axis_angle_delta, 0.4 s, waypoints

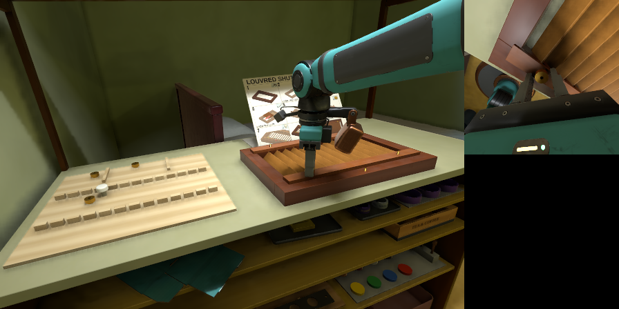R 527 112 64, 0 0 -100, 91 -41 0, 35. Base. Camera -43 322 346, 93 -2 -37, -4 -100 -7

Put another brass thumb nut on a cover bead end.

position: 0.2 0.6 2.8; rotation: 0.00 0.01 1.00 14.3
base: 0.0 0.0 0.0
